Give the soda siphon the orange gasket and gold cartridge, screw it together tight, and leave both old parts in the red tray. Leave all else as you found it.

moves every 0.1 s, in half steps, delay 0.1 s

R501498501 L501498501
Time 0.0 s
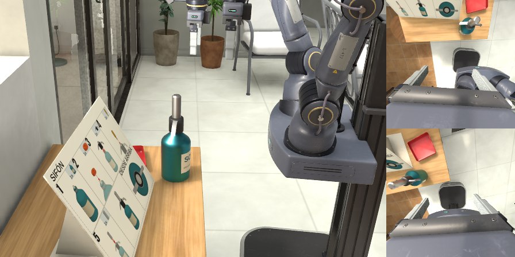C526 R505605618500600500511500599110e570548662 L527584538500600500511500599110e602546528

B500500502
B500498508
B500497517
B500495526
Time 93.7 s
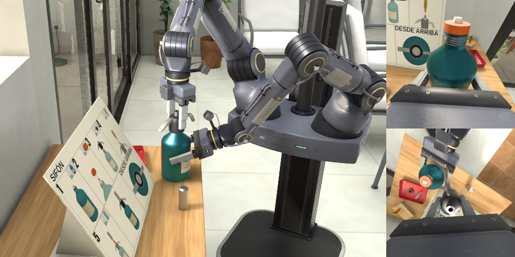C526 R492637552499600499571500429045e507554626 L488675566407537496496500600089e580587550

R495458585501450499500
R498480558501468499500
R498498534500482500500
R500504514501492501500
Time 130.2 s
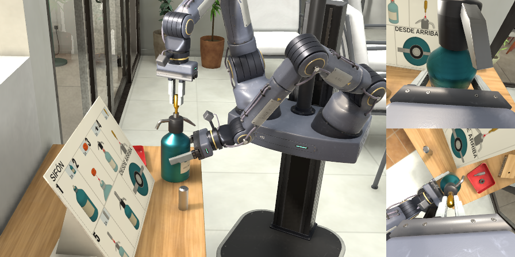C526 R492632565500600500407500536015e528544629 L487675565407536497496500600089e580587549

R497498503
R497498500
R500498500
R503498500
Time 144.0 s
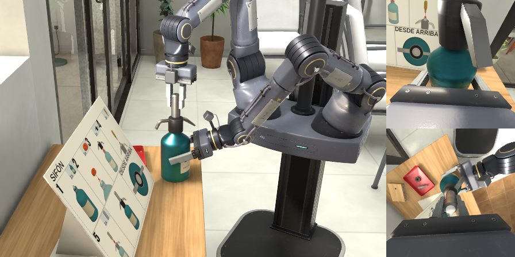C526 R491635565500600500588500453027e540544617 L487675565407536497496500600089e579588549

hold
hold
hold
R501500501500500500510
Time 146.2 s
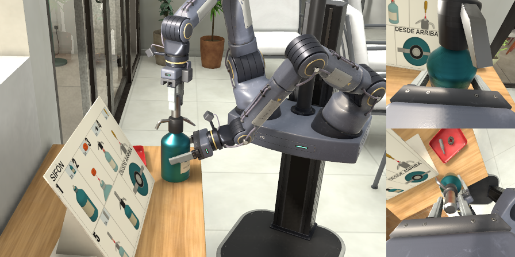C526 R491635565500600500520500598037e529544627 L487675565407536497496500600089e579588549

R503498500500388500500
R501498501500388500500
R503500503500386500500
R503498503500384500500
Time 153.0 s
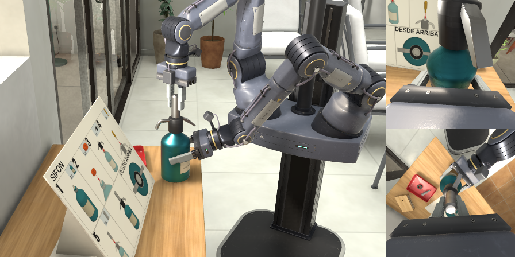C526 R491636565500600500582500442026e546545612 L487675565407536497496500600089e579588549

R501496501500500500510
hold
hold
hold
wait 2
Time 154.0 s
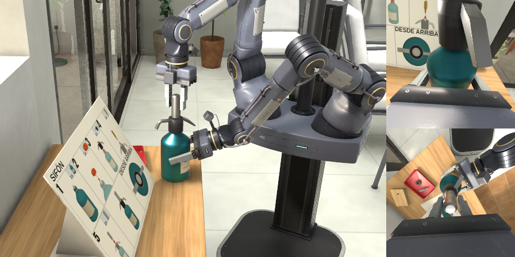C526 R492636565500600500595500469036e546545612 L487675565407536497496500600089e579588549

R501498501500392500500
R501498501499386501500
R501498501499386501500
R501498501500386500500
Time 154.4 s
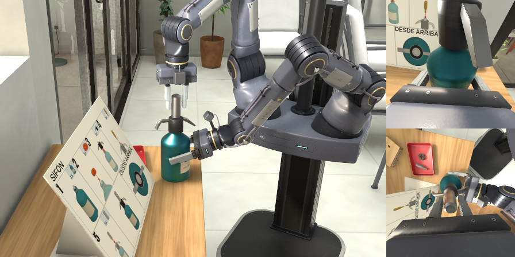C526 R491635565500600500588500548036e538544620 L487675565407536497496500600089e579588549

R501498501500386500500
R501498501500384500500
R501500501500384500500
R503500500500386500500
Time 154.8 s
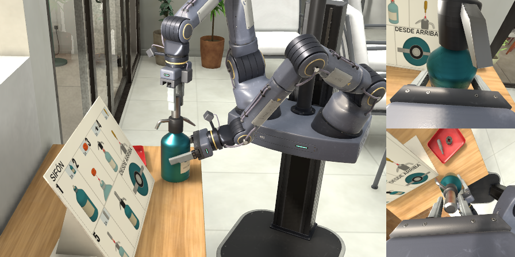C526 R491636565500600500524500597036e531544624 L487675565407536497496500600089e579588549

R503498500500388500500
R503498503500388500500
R501498501500388500500
R501498501500388500500
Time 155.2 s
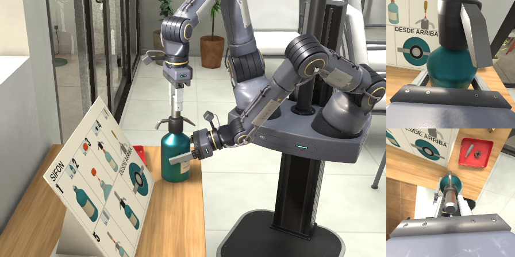C526 R491636565500600500444500583036e527544628 L487675566407536497496500600089e579588549

R503498500500388500500
R503498500499384501500
R503498500499384501500
R503498503500386500500
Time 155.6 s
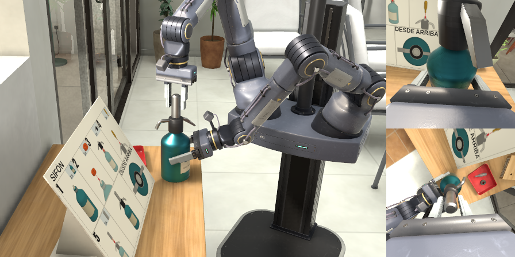C526 R491635565500600499401500515036e524545630 L487675566407536497496500600089e579588549

R503500503500384500500
R501500501500386500500
R501498501501388501500
R501498501500388503500
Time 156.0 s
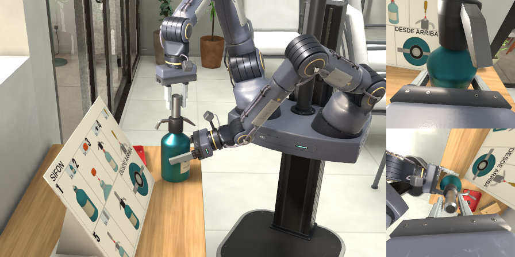C526 R491636565500600500422500437036e521546631 L487675566407536497496500600089e579588549

R503498500499384501500
R503498500500388500500
R501498501500386500500
R501498501500386500500e497502500
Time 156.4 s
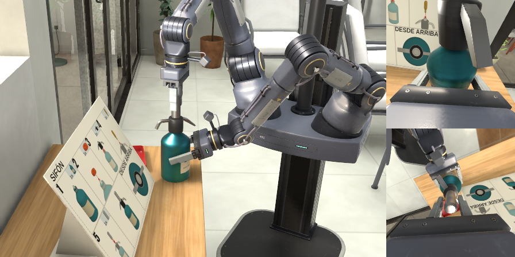C526 R491635565500600500496500400036e519547633 L487675566407536497496500600089e579588549

R501498501500388500500
R503498500500386500500
R503500500500394500500
R501498501499412501500
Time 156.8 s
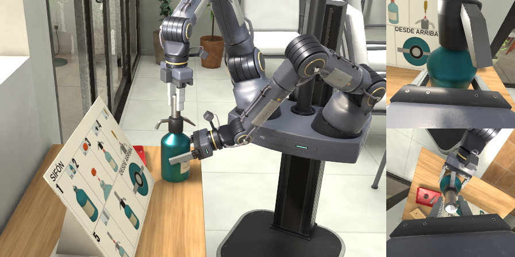C526 R491636565500600500569500428036e517547633 L487675566407536497496500600089e579588549

R501498501499440501500
R501498501500470500500
hold
hold
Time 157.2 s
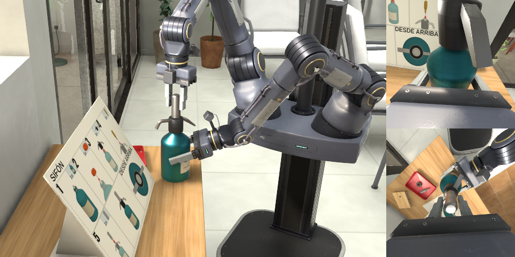C526 R491635565500600500586500449036e517547633 L487675566407536497496500600089e579588549

hold
R503498500500502500479
hold
hold
hold
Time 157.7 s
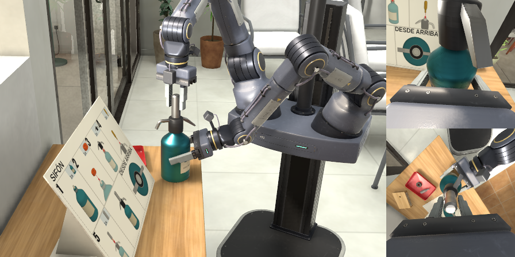C526 R491635565500600500586500449027e517547633 L487675566407536497496500600089e579588549

hold
hold
R501498501500514500500
R501500501500540500500
R501500501500570500500
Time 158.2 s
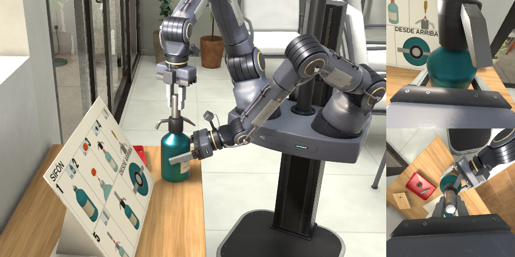C526 R491635565500600500582500442026e517547633 L487675566407536497496500600089e579588549

R503500503500592500500
R503500503500604500500
R503500500500610500500
R503500500500612500500
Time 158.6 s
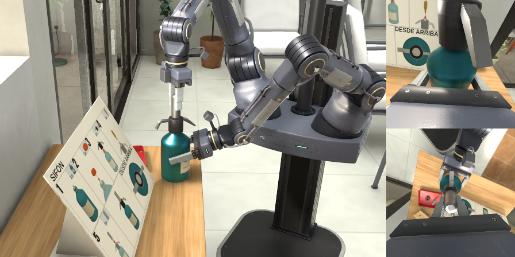C526 R491636565500600500528500404026e519547633 L487675566407536497496500600089e579588549

R503500500500608500500
R503500500500608500500
R503500500500608500500
R503500500500608500500e514496491
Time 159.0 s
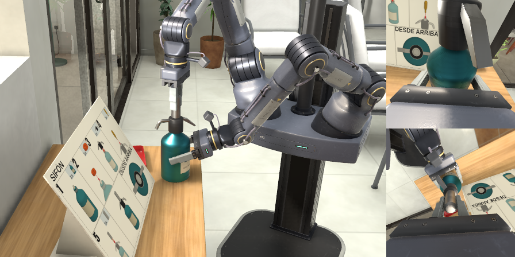C526 R491636565500600500451500413026e520546632 L487675566407536497496500600089e580588549

R503500500500610500500
R503500500500610500500
R503500500500610500500
R503500500500608500500
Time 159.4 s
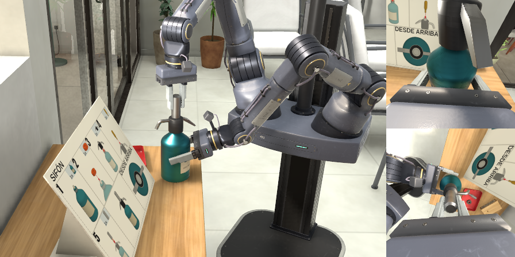C526 R491636565500600500403500475026e523545630 L487675565407536497496500600089e580588549

R503500500500610500500
R503500500500608500500
R503500500500610500500
R501500501500610500500e519496488
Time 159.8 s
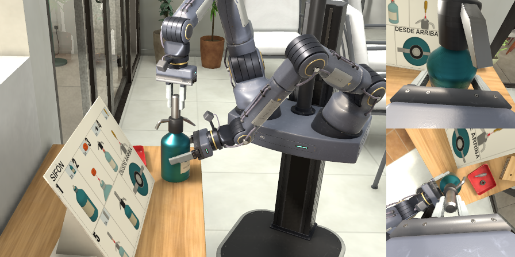C526 R492636565500600500414500551026e525545628 L487675565407536497496500600089e580588549

R501500501499610499500
R503498500500466500500 L501498501500500500500
R503498500
hold
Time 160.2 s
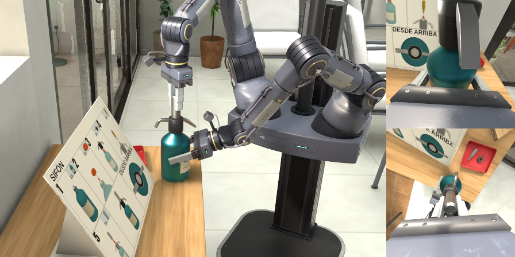C526 R492636565500600500429500570027e526545628 L487675565407536497497500600089e580588549

L501498501
hold
R504498501500510500500
R504498501500532500500
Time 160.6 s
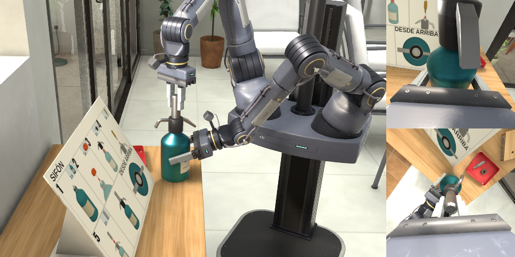C526 R491636565500600500422500563027e526545628 L487675566407536497497500600089e580588549

R504498501500546500500
R504498501500546500500
R504498501500538500500
R501498501500528500500
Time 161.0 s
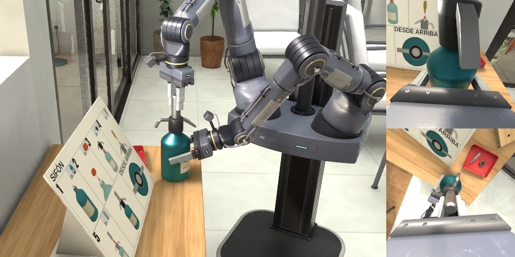C526 R491636565500600500445500583027e527544628 L487675566407536497497500600089e580588549

R503498500500518500500
R503498500500512500500
hold
hold
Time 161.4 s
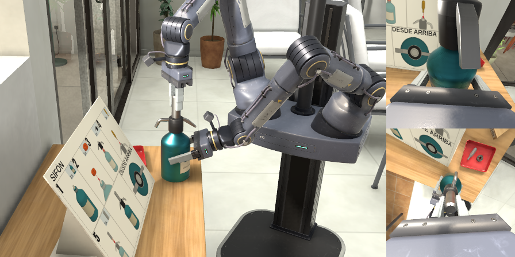C526 R491636565500600500451500587027e527545627 L487675566407536500500500600089e581588547

R501498501500508500523 L501498499500492500521
hold
hold
hold
L503500500
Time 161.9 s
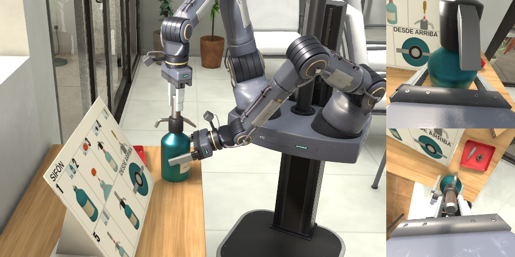C526 R491636565500600500454500589049e527544627 L487675566407536498497500600110e580588549

hold
R504494501 L508498500
R504480501 L520496502
R503460500 L538492503
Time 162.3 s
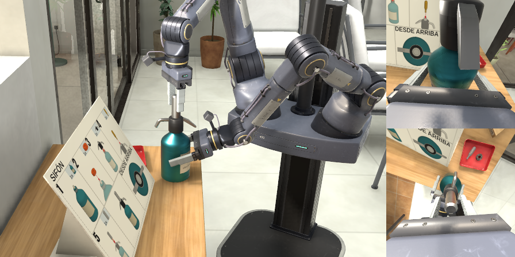C526 R492635565500600500454500589050e527544628 L488675565407536497496500600110e580587549

R503440500 L560490504
R509426508 L574486503
R519418523 L579486506
R530422539 L579486506
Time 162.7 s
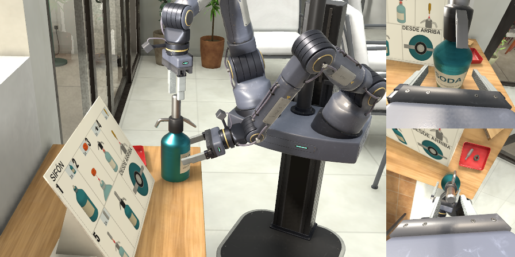C526 R492622566500600500454500589050e528543635 L501673566407536496496500600110e586582546

R539440550 L577486503
R538462547 L565488503
R530482536 L547492503
R518492522 L526494502
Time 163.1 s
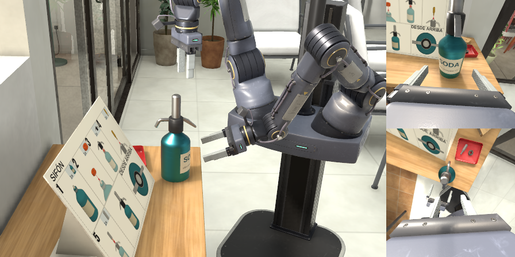C526 R499611575500600500454500589050e526544649 L515670567407536497496500600110e592578543

L511498500
hold
hold
hold
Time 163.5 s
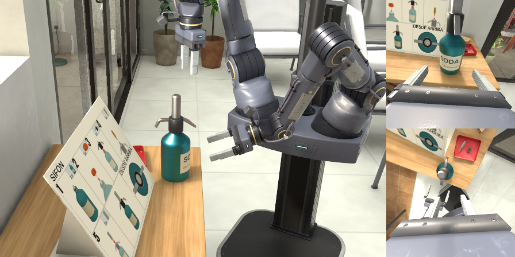C526 R501611577500600500454500589050e526544651 L517670566407536497496500600110e593578543

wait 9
R503498503
hold
hold
hold
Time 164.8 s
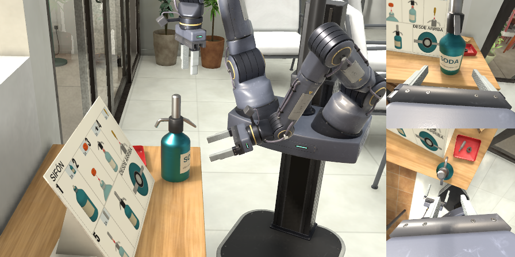C526 R501611577500600500454500589050e526544651 L517670566407536497496500600110e593578543

done
